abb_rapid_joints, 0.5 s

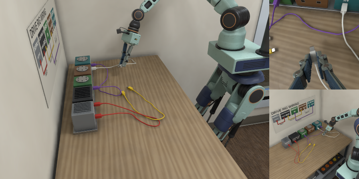R joints 61 52 47 100 -30 28 -32, 585 -179 83, 38 20 -90, 43 -90 -1, 15. Torso joints 382. Base. Camera 736 1088 649, -14 -85 -51, -98 19 -3
MoveAbsJ [61.0,51.5,46.8,100.4,-30.0,27.5,-31.9], vmax, fine, tool0;
g_MoveTo 14.8;
Set_torso [382.5];
Set_base [0.0,0.0,0.0];

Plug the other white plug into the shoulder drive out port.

MoveAbsJ [40.4,49.5,32.4,91.1,-29.2,25.0,-5.1], vmax, fine, tool0;
g_MoveTo 0.0;
Set_base [0.1,0.0,0.0];
